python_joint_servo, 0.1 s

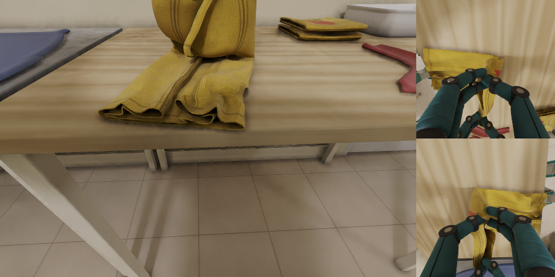R joints 115 48 -63 101 90 -100 -95, 505 -48 921, 10 0 -99, -99 11 -10, 0, tips 0 -8 143, 12 8 145, -12 8 145. L joints 122 54 -73 99 -83 92 66, 525 74 929, 10 -1 -99, 99 -11 10, 0, tips 0 1 140, 12 -6 145, -12 0 143. Torso joints 364. Base. Head 0 40. Camera 177 0 895, 76 0 -64, 0 -100 0
right.servo_j([2.010, 0.832, -1.094, 1.761, 1.576, -1.749, -1.658])
right.gripper.move(0.000)
right.move_thumb(0.000, -0.008, 0.143)
right.move_index(0.012, 0.008, 0.145)
right.move_middle(-0.012, 0.008, 0.145)
left.servo_j([2.135, 0.946, -1.278, 1.728, -1.451, 1.603, 1.156])
left.gripper.move(0.000)
left.move_thumb(0.000, 0.001, 0.140)
left.move_index(0.012, -0.006, 0.145)
left.move_middle(-0.012, 0.000, 0.143)
torso.move(0.364)
base.move(0.000, 0.000, 0.000)
head.move(0.002, 0.700)

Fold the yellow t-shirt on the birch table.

right.servo_j([2.009, 0.833, -1.094, 1.772, 1.573, -1.748, -1.648])
right.move_thumb(0.000, 0.001, 0.139)
right.move_index(0.012, 0.001, 0.142)
right.move_middle(-0.012, 0.001, 0.142)
left.servo_j([2.133, 0.952, -1.277, 1.747, -1.455, 1.599, 1.168])
left.move_thumb(0.000, -0.016, 0.129)
left.move_index(0.012, 0.014, 0.134)
left.move_middle(-0.012, 0.013, 0.135)
